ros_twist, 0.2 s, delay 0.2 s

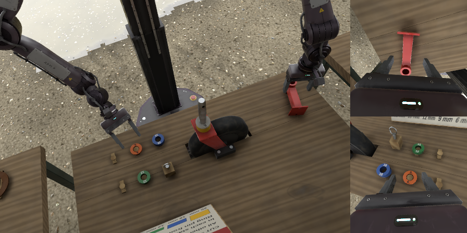R 355 -252 787, 70 21 -68, 28 -96 -1, 70. L 457 436 816, 0 0 -100, -39 -92 0, 80. Base. Camera 858 -140 1614, -53 10 -84, 38 92 -13

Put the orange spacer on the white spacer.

right_twist: {linear: {x: 0.000, y: 0.000, z: 0.000}, angular: {x: 0.00, y: 0.00, z: 0.00}}
right_gripper: {position: 0.070}
left_twist: {linear: {x: 0.000, y: 0.000, z: 0.000}, angular: {x: 0.00, y: 0.00, z: 0.00}}
left_gripper: {position: 0.080}
cmd_vel: {linear: {x: 0.000, y: 0.000}, angular: {z: 0.00}}
